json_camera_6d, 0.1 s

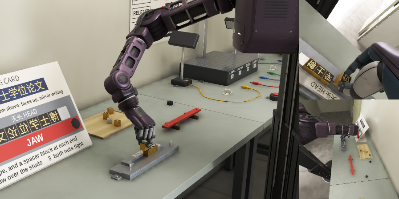R -15 133 1470, -3 95 31, 82 20 -53, 7, tips 13 26 104, 13 51 105, 6 38 53, -9 35 48, -18 35 43. Base. Camera 1448, 3 -95 -31
{"arm": {"position": [-0.015, 0.133, 1.470], "rotation": [0.565, -0.244, 0.788, 0.825, 0.199, -0.529], "gripper": 0.007, "thumb": [0.013, 0.026, 0.104], "index": [0.013, 0.051, 0.105], "middle": [0.006, 0.038, 0.053], "ring": [-0.009, 0.035, 0.048], "little": [-0.018, 0.035, 0.043]}, "base": [0.000, 0.000, 0.000]}

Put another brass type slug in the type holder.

{"arm": {"position": [-0.016, 0.135, 1.471], "rotation": [0.565, -0.244, 0.788, 0.824, 0.199, -0.530], "gripper": 0.000, "thumb": [0.014, 0.037, 0.101], "index": [0.015, 0.041, 0.102], "middle": [0.006, 0.038, 0.053], "ring": [-0.009, 0.035, 0.048], "little": [-0.018, 0.035, 0.043]}, "base": [0.000, 0.000, 0.000]}
